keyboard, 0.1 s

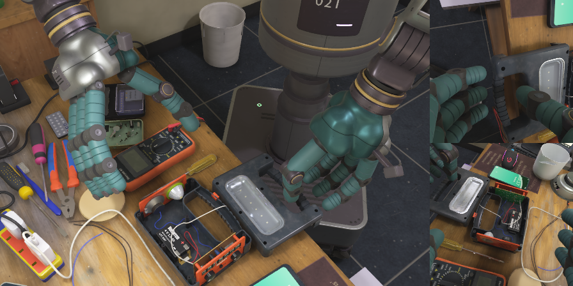R -112 606 501, 52 67 -53, -59 -16 -79, 196, tips 0 -114 232, 37 111 235, 0 111 234, -37 111 235. L 200 721 491, -31 94 -14, -85 -34 -39, 48, tips 0 40 232, 37 -37 234, 0 -37 234, -37 -36 235. Camera 767, 1 76 65, 100 -1 0

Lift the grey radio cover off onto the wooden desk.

L> r16 s2
